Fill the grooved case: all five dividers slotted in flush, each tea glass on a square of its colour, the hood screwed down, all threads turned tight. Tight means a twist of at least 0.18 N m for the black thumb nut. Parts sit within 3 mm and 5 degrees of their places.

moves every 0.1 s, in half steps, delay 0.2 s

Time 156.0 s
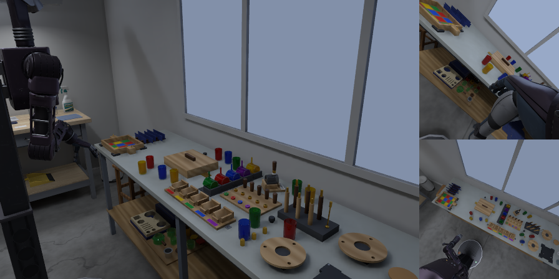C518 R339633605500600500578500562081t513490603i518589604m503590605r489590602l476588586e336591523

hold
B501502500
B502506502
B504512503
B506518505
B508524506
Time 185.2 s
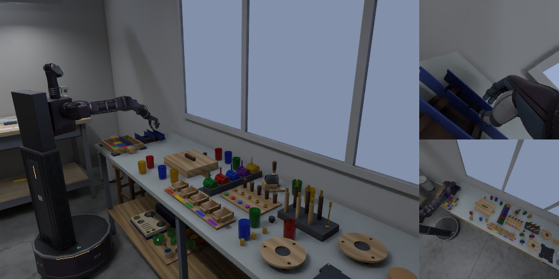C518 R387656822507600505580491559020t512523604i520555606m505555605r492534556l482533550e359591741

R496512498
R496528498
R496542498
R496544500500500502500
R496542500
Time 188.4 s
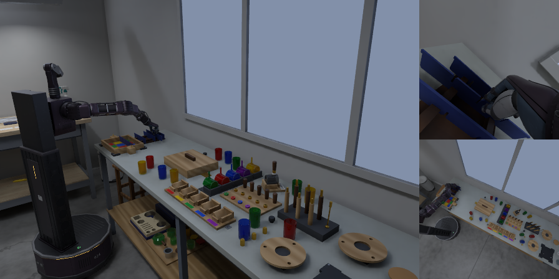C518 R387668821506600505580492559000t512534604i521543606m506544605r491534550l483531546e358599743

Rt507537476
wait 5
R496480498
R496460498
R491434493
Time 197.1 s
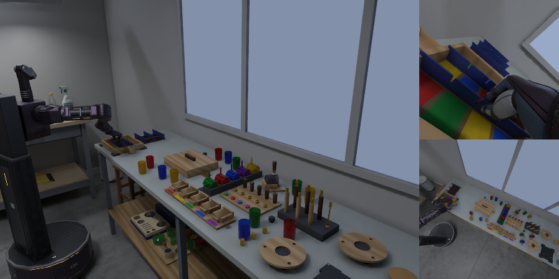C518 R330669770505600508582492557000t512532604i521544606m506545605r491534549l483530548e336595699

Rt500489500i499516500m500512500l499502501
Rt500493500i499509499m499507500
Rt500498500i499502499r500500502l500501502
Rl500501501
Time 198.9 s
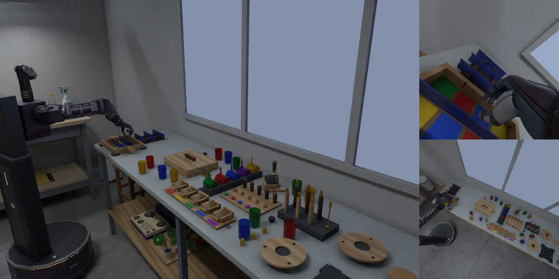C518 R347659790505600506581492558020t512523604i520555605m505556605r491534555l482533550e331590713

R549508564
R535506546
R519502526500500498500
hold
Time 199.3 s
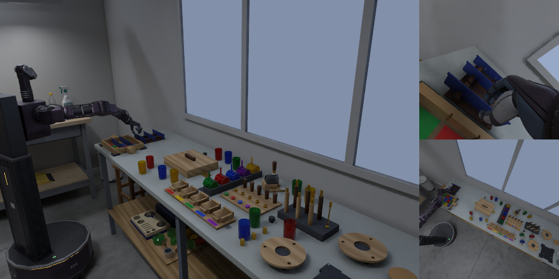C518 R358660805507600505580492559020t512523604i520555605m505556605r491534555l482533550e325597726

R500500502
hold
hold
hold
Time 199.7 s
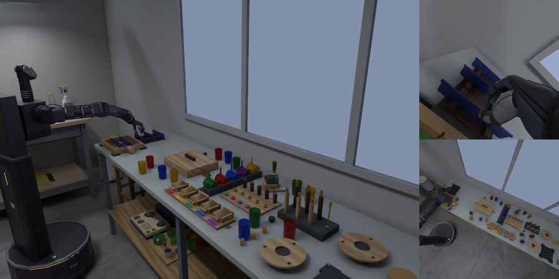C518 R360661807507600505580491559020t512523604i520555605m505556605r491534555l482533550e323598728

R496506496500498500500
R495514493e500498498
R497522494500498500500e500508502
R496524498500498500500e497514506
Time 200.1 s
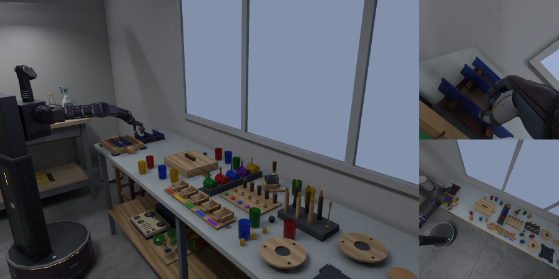C518 R360663806507600505580491560020t512523604i520555605m505556605r491534555l482533550e323598727

R498526498
R498518500
R498510500
hold
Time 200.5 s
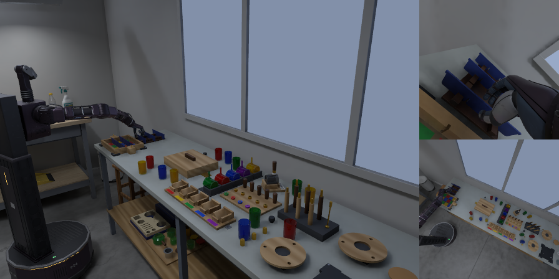C518 R360667806507600505579492561020t512523604i520555605m505556605r491534555l482533550e323600728

hold
R496498498
hold
hold
R498498500
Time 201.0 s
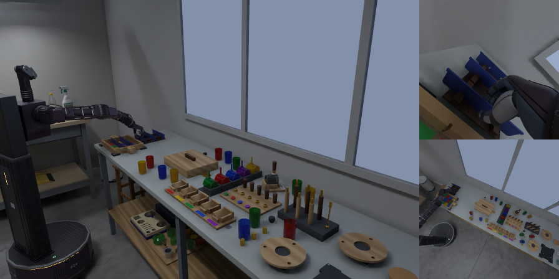C518 R360668806507600505579491561020t512523604i520555605m505556605r491534555l482533550e323601728

Rt500505500i500494500m500496501
R498500500
Rt500505500i500494500m500495500
Rt500504500i500494500m500494500
Rt500504500i500494500m500494500
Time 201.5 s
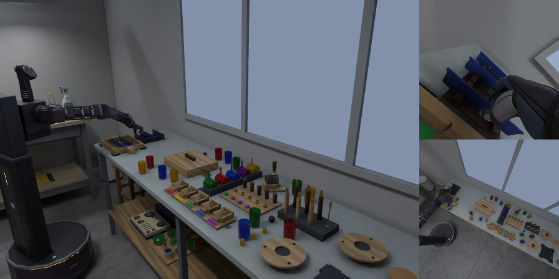C518 R360668806507600505579491561011t513528604i520550606m505552606r491534555l482533550e323601728

Rt500504500i500494500m500495500
Rt500505500i500495499m500494499
Rt500505500i500498499
Rt501507498i499494498m500497498
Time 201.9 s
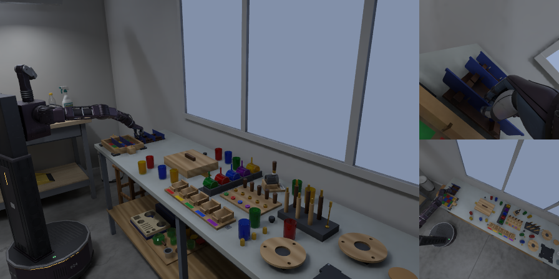C518 R360668806507600505579491561002t513531605i520545606m505546606r491534555l482533550e323601728

Rt503523489i496487495m499491494r500500498l500500499
Rt505535478i494480490m499484489l501500498
Rt506537475i493478488m499482488r500500497
Ri494477487m499481488l501501498
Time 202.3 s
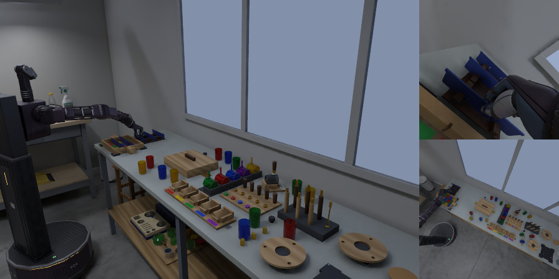C518 R360668806507600505579491561000t512534604i519544606m504544605r491534554l482533549e323601728

Rr500500498l501500498
Rr500500498l500500498
Rm498482488r500500498l500500498
hold
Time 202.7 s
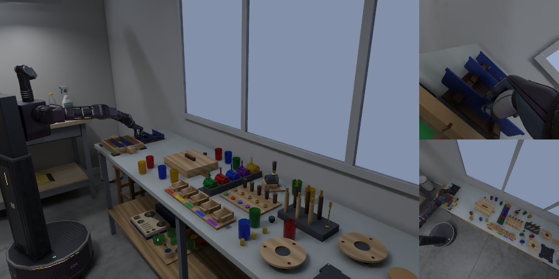C518 R360668806507600505579491561000t513534604i520543606m505544605r492534552l483533547e323601728

Ri493478488r500500498l502497502
hold
hold
hold
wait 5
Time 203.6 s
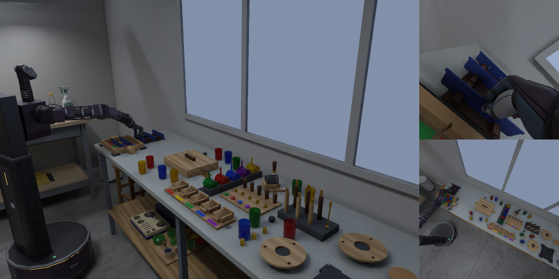C518 R360668806507600505579491561000t513535604i520543606m505544605r492534549l484530547e323601728

hold
R496482500
R496462500
R490438497500492500500
R483430492500484500500
R475446487500474500500
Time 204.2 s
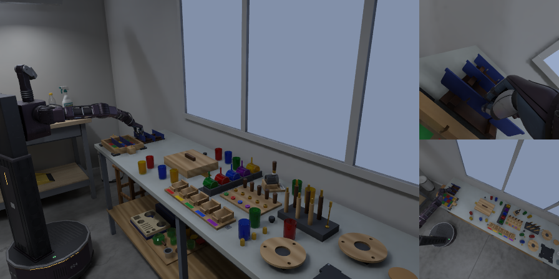C518 R359662806507600505578491562000t513535604i520543606m505544605r492534549l484530547e324597726

R469472486500466500500e520474462
R465488486500462500500e518482464
R465492486500462500500
R465494486500460500500
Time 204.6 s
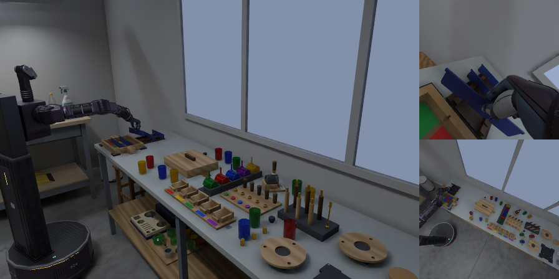C518 R354654803506600507563491577000t513535604i520543606m505544605r492534549l484530547e329591718

R467494486500460500500
R467492486500462500500
R467492486500462500500
R468494484500462500500
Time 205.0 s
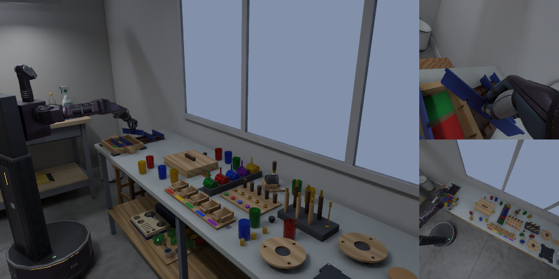C518 R348653801504600508539491592000t513535604i520543606m505544605r492534549l484530547e332590712

R470494484500462500500
R467494486500462502500
R469494486500462500500
R467494486500460500500
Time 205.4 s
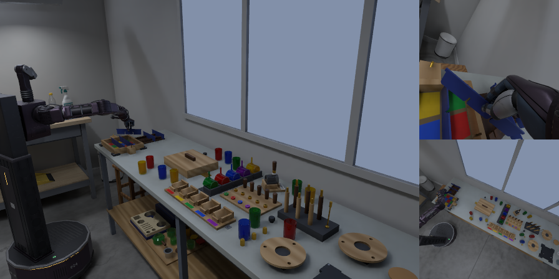C518 R342652798502600509516491598000t513535604i520543606m505544605r492534549l484530547e333590708

R467494486500460500500e504514486
R467494486500460500500e503512492
R467494486500462500500
R467494486500460500500
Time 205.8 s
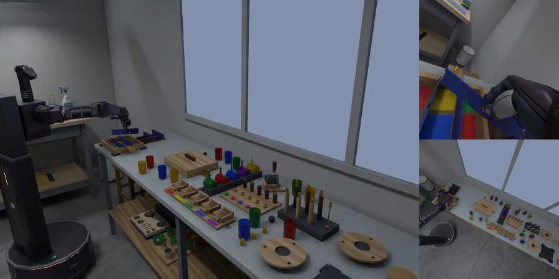C518 R335651795499600509486491599000t513535604i520543606m505544605r492534549l484530547e334594705

R467494486500460500500
R465494486500462500500
R466496484498462500500
R467504486498464500500
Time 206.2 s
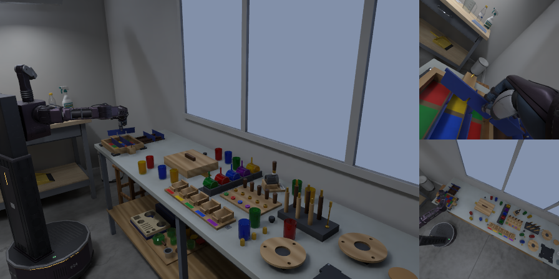C518 R329650793496600508459491591000t513535604i520543606m505544605r492534549l484530547e334597704

R471514489500468500500
R481524494500482500500
R490530497
R496520498500498500500
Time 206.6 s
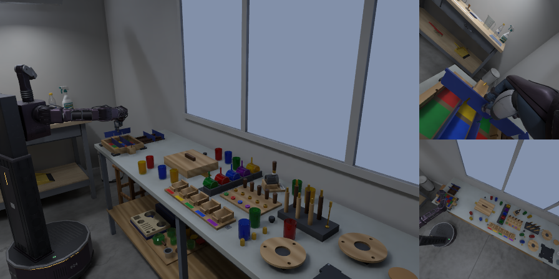C518 R324653790495600507441491580000t513535604i520543606m505544605r492534549l484530547e334601705

hold
R498498500
hold
hold
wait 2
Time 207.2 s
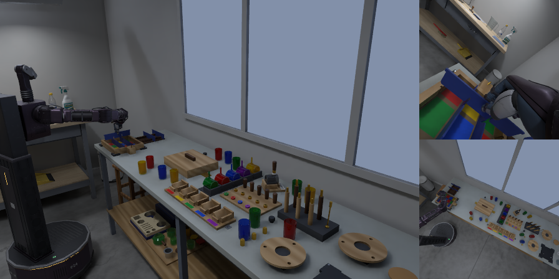C518 R324656790495600507440491580000t513535604i520543606m505544605r492534549l484530547e334602706

R500506500502502500500
R502512502502502502500
R502516504504502504500
R502514504504502504500
R500512502
R498506500
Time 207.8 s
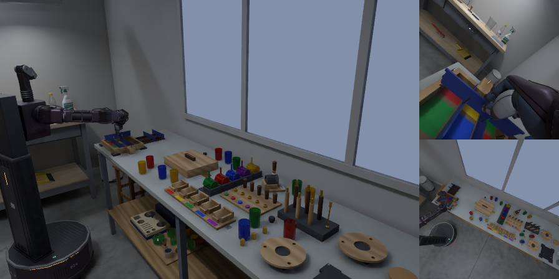C518 R324658791493599508441489580000t513535604i520543606m505544605r492534549l484530547e333604706

R498502500
Re500496500
hold
hold
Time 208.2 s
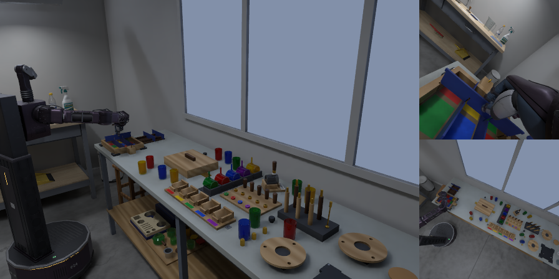C518 R324660791492599509442488581000t513535604i520543606m505544605r492534549l484530547e333605706

hold
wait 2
R498506500
R498512500
R496512500
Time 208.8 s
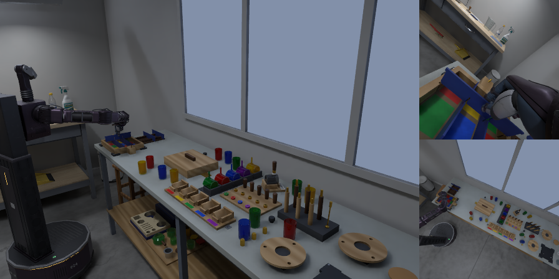C518 R325660791492599509442488581000t513535604i521543606m505544605r492534549l484530547e333605706

hold
hold
hold
hold
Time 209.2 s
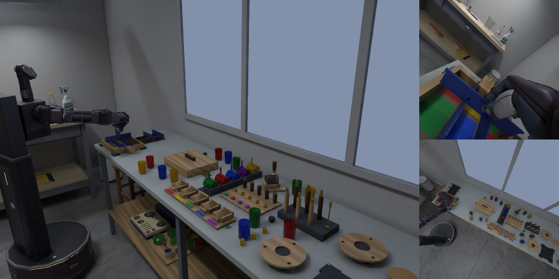C518 R324661791492599509442488581000t513535604i520543606m505544605r492534549l484530547e333606706

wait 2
R498508500
R498516500
R496522498
R496524500
R496524500
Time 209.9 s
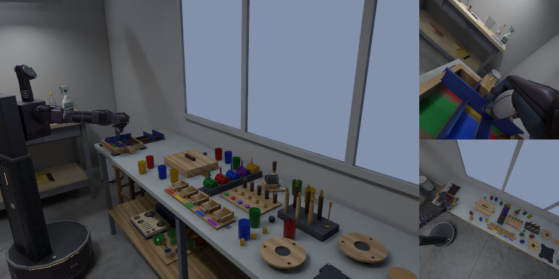C518 R324664791492599509442488581000t513535604i520543606m505544605r492534549l484530547e333607707

R496522500
R498520500
R498518500500500498500
R498512500
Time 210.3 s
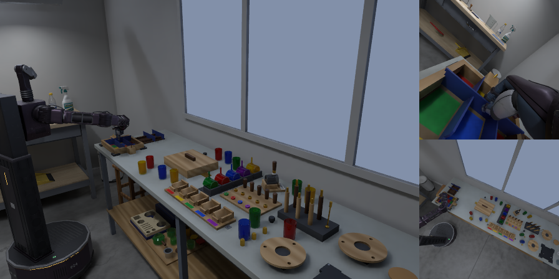C518 R324668791492599509442488581000t513535604i521543606m505544605r492534549l484530547e332610707

R498510500
hold
hold
hold
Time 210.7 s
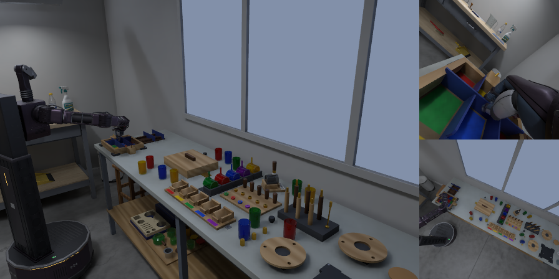C518 R324669791493599510442488581000t513535604i521543606m505544605r492534549l484530547e332610707

R498508500t502520491i496488495m499490495l500500501
Rt500501500i500499500m500499500l500500501
Rt500498500i500502500m500502500l501500500
Rt500496500i502506501m500504500l501500500
Rt500490500i501511500m500510500r500500502l500501500
R498500500t500489500i500514498m500510500r500499502
Rt500493500i499510498m500506500r500501504
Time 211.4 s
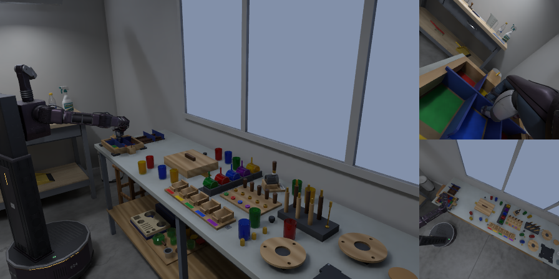C518 R324670791493599509442488581006t513529604i521548607m505549605r492534550l483530548e332611707

Rt500498500i499503499m500502500r500500503l500501500
Rr500501503
Rr500500502l500501501
Rr500500502
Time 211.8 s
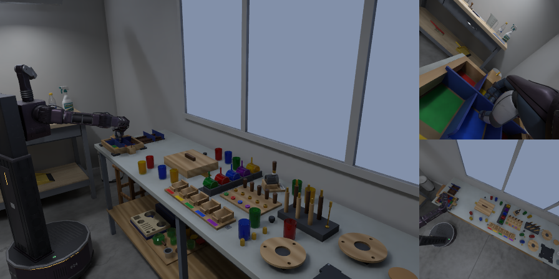C518 R324670791493599509442488581020t513523604i520556605m505555605r492534554l483531548e332611707

R498488500
R498472500l500501501e506478499
R498452500500504500500
R502434500500512500500
R508438501500522500500
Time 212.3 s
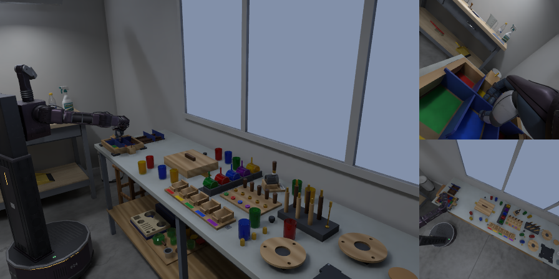C518 R324666791493599510442488581020t513523604i520555605m505555605r492534555l482532549e333607707

R514464502500530500500
R516488504498536500500
R518498504498538500500
R516500504500540500500
